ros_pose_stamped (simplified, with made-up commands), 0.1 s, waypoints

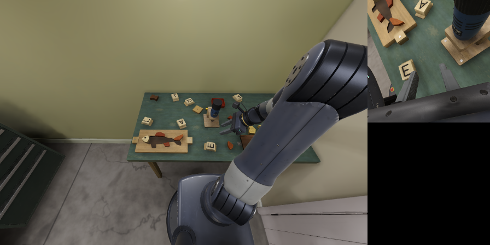R 385 -60 95, 14 57 -81, 94 -33 -7, 44. Base. Camera 13 152 673, 58 -1 -81, -1 -100 0
pose: {position: {x: 0.3855, y: -0.0601, z: 0.0949}, orientation: {x: -0.782, y: -0.543, z: -0.231, w: 0.202}}
gripper: {position: 0.0444}
base: {forward: 0.0000, left: 0.0000, turn_left: 0.000}

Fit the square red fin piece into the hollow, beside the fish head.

pose: {position: {x: 0.4713, y: -0.1352, z: 0.0764}, orientation: {x: -0.808, y: -0.494, z: -0.263, w: 0.182}}
base: {forward: 0.0002, left: 0.0000, turn_left: 0.000}
